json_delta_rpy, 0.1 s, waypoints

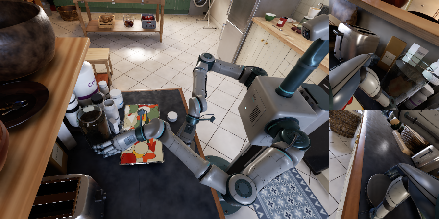R 435 141 13, 1 0 -100, 35 94 1, 93, tips 15 -12 120, 21 102 120, 4 97 123, -12 94 120, -28 94 102. L 786 192 137, 79 -45 -42, -50 -87 -1, 93, tips 15 30 110, 21 -124 105, 4 -125 109, -13 -125 106, -30 -119 83. Camera 562 558 717, 0 -68 -73, -100 -6 6

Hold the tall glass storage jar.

{"right": {"position": {"x": 0.1, "y": -0.8, "z": -0.7}, "rotation": {"roll": -0.2, "pitch": 0.2, "yaw": 0.1}, "grip": 0.81, "thumb": {"thumb_x": 0.9, "thumb_y": 39.3, "thumb_z": 2.0}, "index": {"index_x": -1.0, "index_y": -19.9, "index_z": 3.8}, "middle": {"middle_x": 0.0, "middle_y": -10.9, "middle_z": 0.1}, "ring": {"ring_x": -0.1, "ring_y": -0.1, "ring_z": 0.1}, "little": {"little_x": 0.2, "little_y": 0.5, "little_z": -0.4}}, "left": {"position": {"x": 26.7, "y": -17.5, "z": -11.8}, "rotation": {"roll": 0.1, "pitch": 0.0, "yaw": 0.5}, "thumb": {"thumb_x": -0.9, "thumb_y": 0.5, "thumb_z": 0.2}, "index": {"index_x": 0.0, "index_y": -1.0, "index_z": -0.4}, "middle": {"middle_x": 0.0, "middle_y": -0.1, "middle_z": -0.1}, "ring": {"ring_x": 0.0, "ring_y": 0.1, "ring_z": -0.3}, "little": {"little_x": -0.2, "little_y": -0.2, "little_z": 0.1}}}
